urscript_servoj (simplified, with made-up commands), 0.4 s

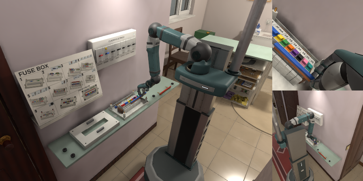R joints 92 74 119 -53 -4, 43 -414 78, -3 -4 -100, 2 -100 4, 4, tips 15 37 125, 21 57 125, 4 57 125. Torso joints 888. Base. Camera 991 342 936, -63 -54 -56, -66 75 3
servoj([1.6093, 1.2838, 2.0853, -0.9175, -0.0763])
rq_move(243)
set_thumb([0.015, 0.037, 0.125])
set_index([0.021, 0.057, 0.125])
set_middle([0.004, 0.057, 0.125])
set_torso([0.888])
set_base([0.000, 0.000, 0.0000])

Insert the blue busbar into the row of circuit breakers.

servoj([1.6054, 1.2879, 2.0847, -0.9210, -0.1161])
rq_move(255)
set_thumb([0.016, 0.049, 0.122])
set_index([0.020, 0.049, 0.123])
set_middle([0.004, 0.054, 0.124])
